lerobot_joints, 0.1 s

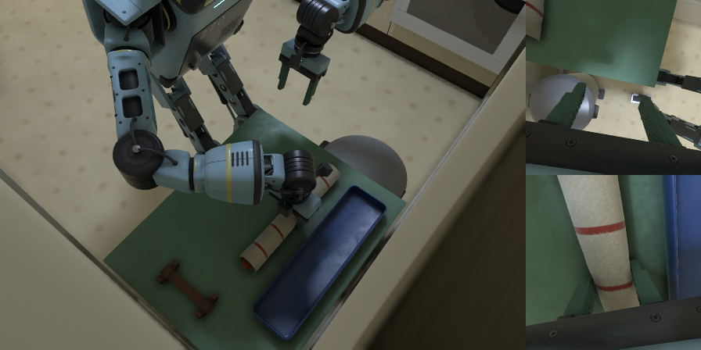R joints 104 44 -84 87 82 -87 -47, 561 -276 20, 0 0 -100, 100 -1 0, 43. L joints 108 17 -77 114 85 -85 7, 381 -44 124, 0 -30 -95, -100 -1 0, 70. Torso joints 415. Base. Camera 782 -648 975, -32 38 -87, 77 64 0
{"right_j1.pos": 104.2, "right_j2.pos": 44.1, "right_j3.pos": -84.4, "right_j4.pos": 86.9, "right_j5.pos": 82.1, "right_j6.pos": -87.1, "right_j7.pos": -47.0, "right_grip.pos": 39, "left_j1.pos": 107.6, "left_j2.pos": 16.7, "left_j3.pos": -77.4, "left_j4.pos": 114.5, "left_j5.pos": 85.1, "left_j6.pos": -85.2, "left_j7.pos": 6.8, "left_grip.pos": 64, "t1.pos": 415.1, "forward.pos": 0.0, "left.pos": 0.0, "turn_left.pos": 0.0}

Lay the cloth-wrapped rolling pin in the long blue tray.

{"right_j1.pos": 105.4, "right_j2.pos": 44.4, "right_j3.pos": -83.6, "right_j4.pos": 87.6, "right_j5.pos": 82.9, "right_j6.pos": -88.9, "right_j7.pos": -46.7, "right_grip.pos": 30, "left_j1.pos": 107.6, "left_j2.pos": 16.7, "left_j3.pos": -77.4, "left_j4.pos": 114.6, "left_j5.pos": 85.1, "left_j6.pos": -85.2, "left_j7.pos": 6.9, "left_grip.pos": 64, "t1.pos": 415.1, "forward.pos": 0.0, "left.pos": 0.0, "turn_left.pos": 0.0}
